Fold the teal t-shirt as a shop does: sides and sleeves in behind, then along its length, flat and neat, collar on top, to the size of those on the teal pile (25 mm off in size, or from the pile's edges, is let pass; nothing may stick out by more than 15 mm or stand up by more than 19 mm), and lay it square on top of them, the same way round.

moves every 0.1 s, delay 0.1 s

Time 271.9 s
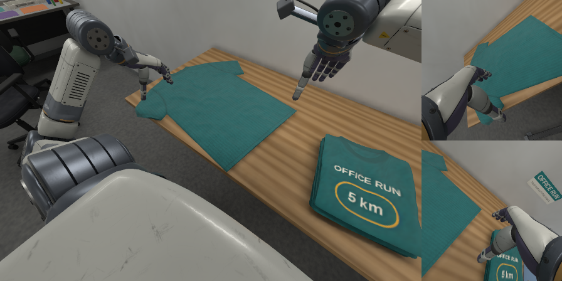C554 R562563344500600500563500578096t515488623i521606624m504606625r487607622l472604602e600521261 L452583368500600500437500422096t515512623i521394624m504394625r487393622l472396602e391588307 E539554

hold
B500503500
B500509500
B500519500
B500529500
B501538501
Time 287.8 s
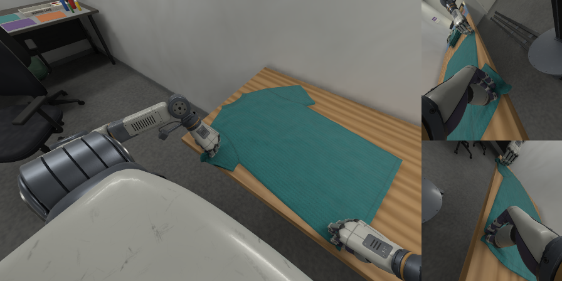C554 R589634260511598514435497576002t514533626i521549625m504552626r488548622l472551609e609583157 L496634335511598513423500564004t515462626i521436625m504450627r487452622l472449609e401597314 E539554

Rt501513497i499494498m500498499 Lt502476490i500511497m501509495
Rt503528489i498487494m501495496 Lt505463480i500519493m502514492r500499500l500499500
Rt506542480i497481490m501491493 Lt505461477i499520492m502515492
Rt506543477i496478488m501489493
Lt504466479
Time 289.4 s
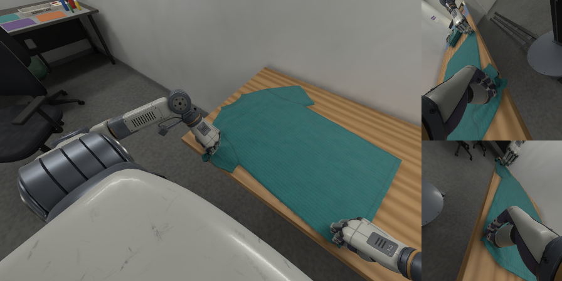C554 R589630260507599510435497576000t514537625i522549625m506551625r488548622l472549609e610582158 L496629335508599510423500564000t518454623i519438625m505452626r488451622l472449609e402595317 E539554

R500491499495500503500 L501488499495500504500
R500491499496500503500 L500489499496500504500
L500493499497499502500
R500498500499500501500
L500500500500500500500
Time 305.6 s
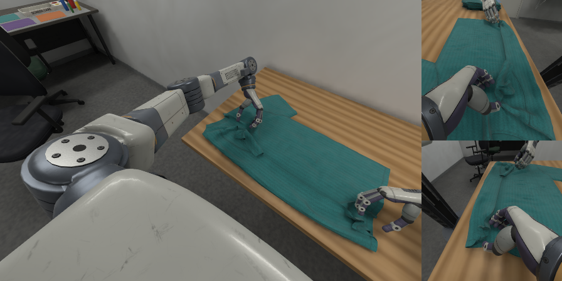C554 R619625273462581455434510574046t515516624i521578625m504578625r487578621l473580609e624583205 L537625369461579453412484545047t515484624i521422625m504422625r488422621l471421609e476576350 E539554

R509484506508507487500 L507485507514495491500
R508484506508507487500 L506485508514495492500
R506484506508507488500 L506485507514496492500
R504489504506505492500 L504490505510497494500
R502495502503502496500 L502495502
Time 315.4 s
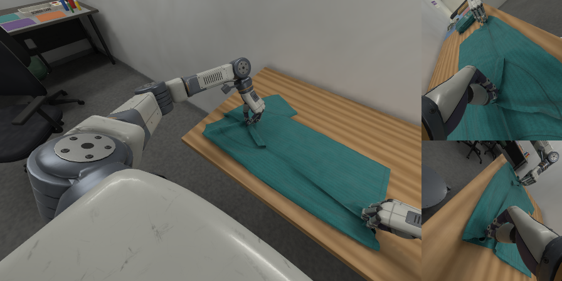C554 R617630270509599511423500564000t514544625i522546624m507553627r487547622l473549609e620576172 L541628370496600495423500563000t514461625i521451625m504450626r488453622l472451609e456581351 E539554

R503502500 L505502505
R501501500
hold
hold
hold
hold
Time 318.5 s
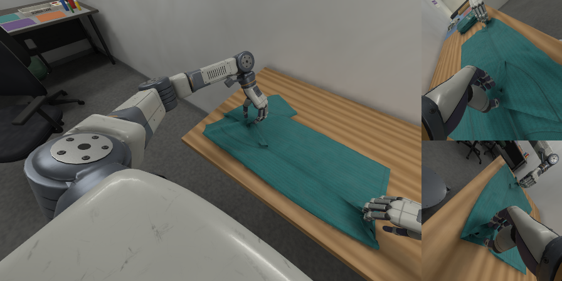C554 R618623270509599511423500564030t515524624i521569625m504570625r487570622l472572609e621574172 L542622371495600494423500563031t515476624i521431625m504431625r488431621l472428609e458578352 E539554

R501485500 L500486501
hold
hold
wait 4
Lt500504501i500495502m500504498r500501500
Lt500515502i498483502m500517487r500510495l501505499
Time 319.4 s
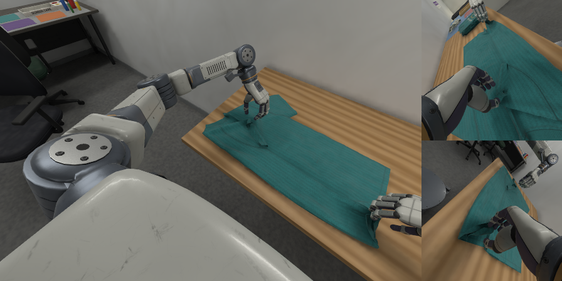C554 R618619270509599511423500564030t515524624i521569625m504570625r487570622l472572609e621573172 L542618371495600494423500563031t515476624i521431625m504431625r488431621l472428609e458576353 E539554

Lt500527501i496474501m501526467r501526476l504521489
Lt500530498i495473497m502519461r502529455l507533468
Lt500522497i496481496m502508466r501518457l506526458
Li498491497m501501482r500504472l501509466
Lm500500492r501499491l500499484
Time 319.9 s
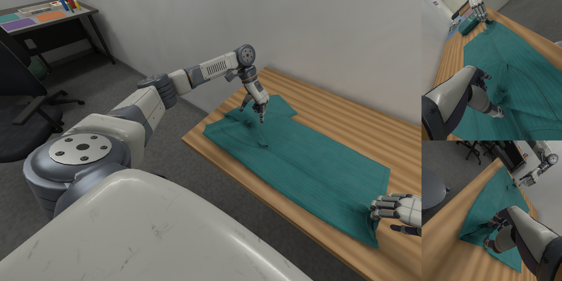C554 R618619270509599511423500564030t515524624i521569625m504570625r487570622l472572609e621573172 L542618371495600494423500563067t515510624i515399625m506456580r490462574l479463572e458576353 E539554

Lm500500497r501500497l501500495
Lt500495501i500506501r501499497l501500496
Lt500484501i500512501m500500499
L500501499i500511500
L500502499t500488500i500506499
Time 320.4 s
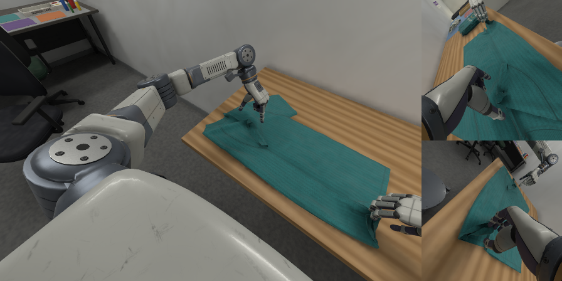C554 R618619270509599511423500564030t515524624i521569625m504570625r487570622l472572609e621573172 L542618371495600494423500563055t515501625i515407627m506456575r490460567l479461560e458576353 E539554

L499502499501500499500t500488500i500508499
L499502499t500486500i500512500
L499502499t500488500i500512500
L499502499t500490500i500512500
L499502499501500499500t500491500i500512500
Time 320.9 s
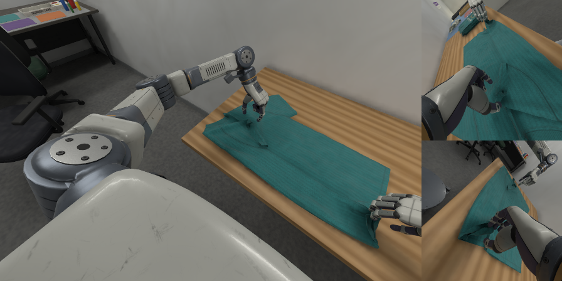C554 R618619270509599511423500564030t515524624i521569625m504570625r487570622l472572609e621573172 L541619371496600495423500563029t515483624i515422626m506456574r490460567l479461560e457577352 E539554

L499502499t500492500i500512500
L499502499501500499500t501491500i500505500
Lt501497500i500506500
L500502500501500499500t500496500
L499502499t500497499i500505499r500500499
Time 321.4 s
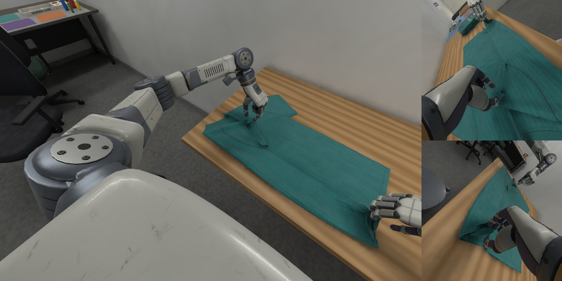C554 R618619270509599511423500564030t515524624i521569625m504570625r487570622l472572609e621573172 L541620370497600496423500563012t515472625i515434626m506456574r490460567l479461560e455578352 E539554

L499502499t500489497i501511497m500500498r500500497l500500498
L499502499501500500500t500499500i499500500m500499500r499500500l500500499
Lm500500501r500500501l500500501
L499502499501500499500i499495501m500500501l500500501
L499502499
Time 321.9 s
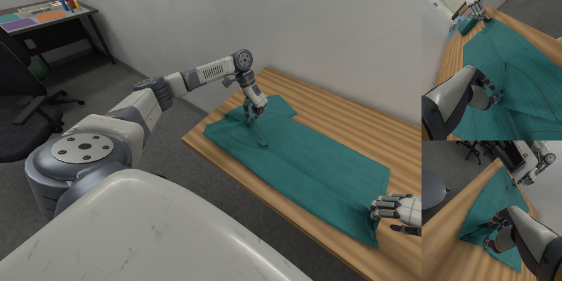C554 R618619270509599511423500564030t515524624i521569625m504570625r487570622l472572609e621573172 L541621370498600498423500563007t515469624i515438625m506456574r490460566l479461560e454578352 E539554

L499502499501500499500i500499500
L499502500
L499502500501500499500
L499502499
L500502499
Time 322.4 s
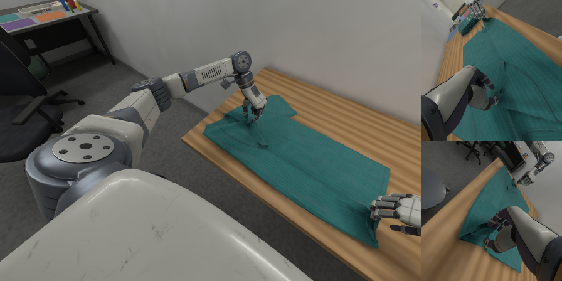C554 R618619270509599511423500564030t515524624i521569625m504570625r487570622l472572609e621573172 L540622370499600499423500563008t515470624i515437625m506456574r490460566l479461560e452579352 E539554

L500502499501500500500
L499505499501500499500
L499508499501500499500
L499509499501500499500
L499509499501500499500
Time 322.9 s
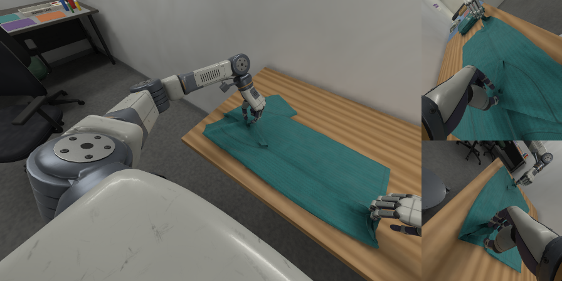C554 R618619270509599511423500564030t515524624i521569625m504570625r487570622l472572609e621573172 L540624369501600501423500563008t515470624i515437625m506456574r490460566l479461560e451580351 E539554

L499509499502500499500
L499509499
L499509499501500499500
L499510499501500499500
L499509499501500499500
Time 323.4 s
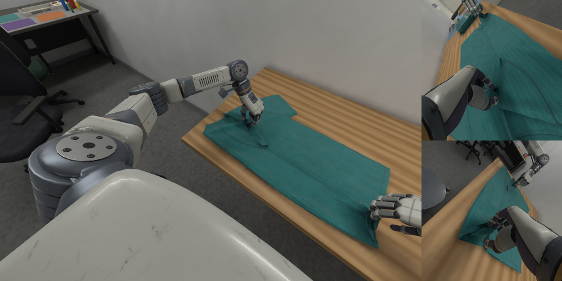C554 R618619270509599511423500564030t515524624i521569625m504570625r487570622l472572609e621573172 L540629369502600503423500563008t515470624i515437625m506456574r490460566l479461560e449582350 E539554

L499509499501500499500
hold
L500502499
hold
hold
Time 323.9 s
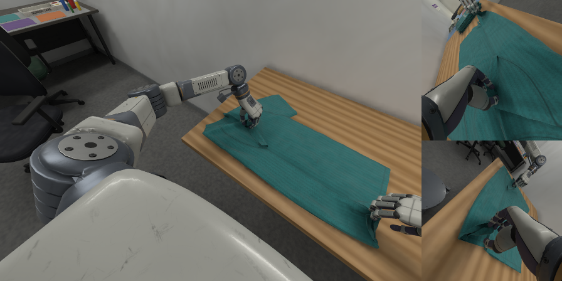C554 R618619270509599511423500564030t515524624i521569625m504570625r487570622l472572609e621573172 L539632369503600504423500563008t515470624i515437625m506456574r490460566l479461560e449583349 E539554

hold
R500503500 L500501502
R500506500t500504500i500496500m500496500r500494500l500495500 L501501503t500495500i500504500
R500506500
Rt500504500i500496500r500494500l500495500 L501500501t500495500i500505500
R500501500t500504500i500496500m500496500r500494500l500495500 Lt500495500i501505500
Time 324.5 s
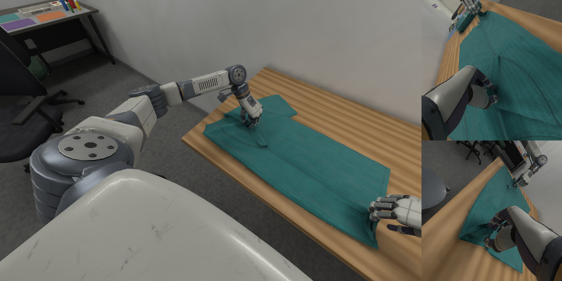C554 R618621270509599511423500564024t515527624i521566625m504567625r487565622l472568609e621573172 L540632369503600504423500563003t515466624i516440625m506456574r490460566l479461560e449583349 E539554

Ri500496500r500494500l500495500 Lt500496500i501505500
Rt500503500i500496500m500496500r500494500l500495500 Lt500495500i501505500
Rt500504500i500495500m500496500r500494500l500495500 Lt500495500i501505500
Ri500495500m500496500r500494500l500495500 Lt500495500i501506500
Rt500504500i500495500m500496500r500494499l500495500 Lt500493499i501507498
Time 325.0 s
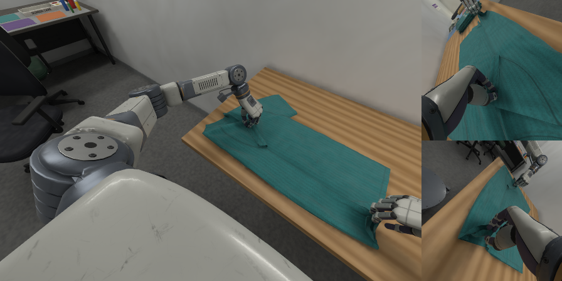C554 R618621270509599511423500564013t515533624i521559625m504561625r487556622l472560609e621573172 L540632369503600504423500563000t515461625i517445626m506456574r490460566l479461560e449583349 E539554

Rt500504500i500495500m500496500r500494499l500494500 Lt500492499i501508498
Rt500504500i500495500m500496500r500494500l500495500 Lt500489497i501510497r500500499
Rt499504500i500495500m500496500l500494500 Lt502474489i504524489m500500497r500500497l500500498
Rt499504500i500495499m500496500l500495500 Lt504461479i507537478l501500497
Rt500504500i500495499m500496500 Lt506458476i509541475m500500497r500500497
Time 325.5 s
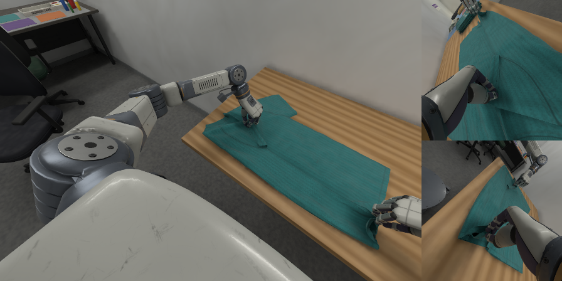C554 R618621270509599511423500564000t515539624i521551625m504555625r487547622l472551610e621573172 L540632369503600504423500563000t515461626i517447626m506456572r491460564l479461558e449583349 E539554

Rt500505500i500495499m500496500 Li509540475m500500497r500500497l501499497
R500501500t500506500m500495500 Lm500500497
Rt500506500m500495500 Lm500500497r500500497l500500498
R499501501t501507499m500495500 Lm500500497r500500497l500500498
R499501501t502513496i498492497m500498499 Lm500500497l500500498
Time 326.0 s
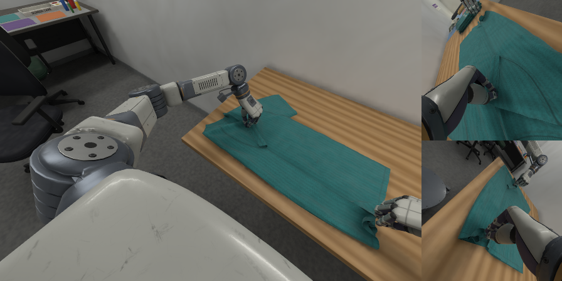C554 R618621270509599511423500564000t514541626i522550626m504549626r487547622l472549609e621574172 L540632369503600504422500563000t515460625i516447626m506456568r491460560l479460554e449583349 E539554

Rt501503499i499500500m500501500r500504500l500504500 Lm500500497r499499497l500499498
R500501500m500502499 Lm500500497l500499498
R500502500t501502499l500503500
Rr500501500 Lm500499498r500499499l500499499
Rt501503499m500499500 Lr500498499l500499499
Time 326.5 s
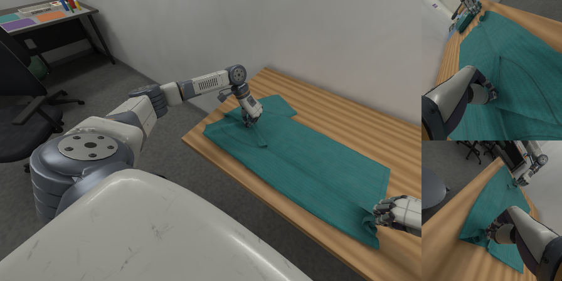C554 R618622270509599511423500564000t514541625i521551626m504551625r487551622l473553609e621574172 L540632369503600504422500563000t515460625i516447626m506456564r490459557l479459552e449583349 E539554

R500501501t501504499i500498499
hold
R500501500 Lr500499499
R500501500
Rt501504498
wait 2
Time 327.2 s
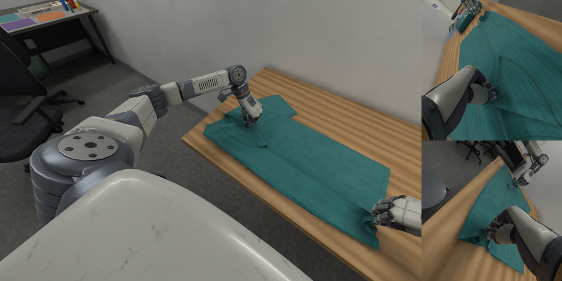C554 R618622270509599511423500564000t514542625i522552626m504550626r487551622l473553609e621574172 L540632369503600504422500563000t515460625i516447626m506455563r490457556l478458551e449583349 E539554

Rt501505499i499497499m500499499
Rt501506499
hold
Rt501505499
Rt501504499
Ri500497499
R501500499 L499495500
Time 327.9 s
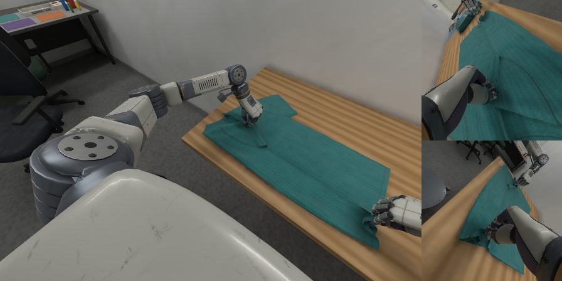C554 R618622270509599511423500564000t514542625i521552626m504551625r487551622l473553609e621574172 L540632369503600504422500563000t515460625i516447626m506455563r490457556l478458551e449583349 E539554

R502500497 L499490500
R503500496 L499486500
R503500496 L499485500
R503500496 L498485500e497491503
R503500496 L498485501
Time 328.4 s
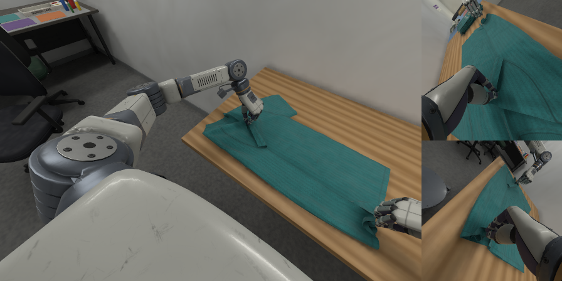C554 R619622269509599511423500564000t514542625i521552626m504551625r487551622l473553609e621573171 L539626369503600504423500563000t515460625i516447626m506455563r490457556l478458551e448581350 E539554

R503500496 L499486501
R503500496 L499487500
L499491500
hold
L500499500
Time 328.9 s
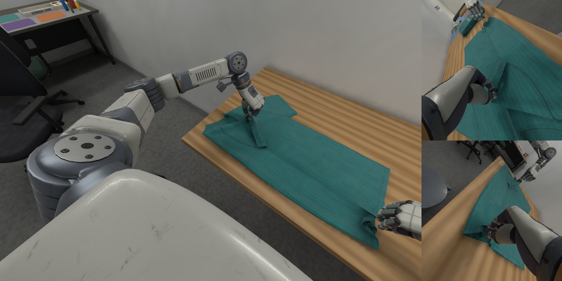C554 R620622267509599511423500564000t514542625i521552626m504551625r487551622l473553609e621572170 L538621370503600504422500563000t515460625i516447626m506455563r490457556l478458551e448579351 E539554

hold
hold
Rt501503498
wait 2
Rt501505499i500497499
Rt501506499i500496499
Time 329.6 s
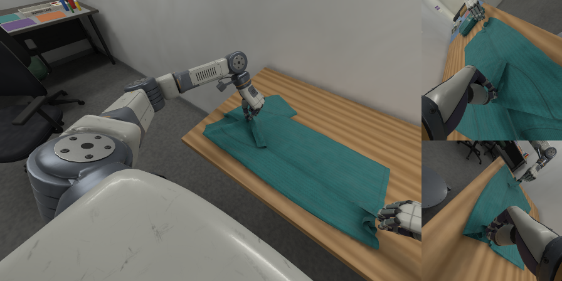C554 R620622267509599511423500564000t514542624i521551626m504550625r487551622l473553609e621572170 L539621370503600504422500563000t515460625i516447626m506455563r490457556l478458551e448578351 E539554

hold
Rt501505499i499497499
Rt501503499i499498499
hold
Ri500498499
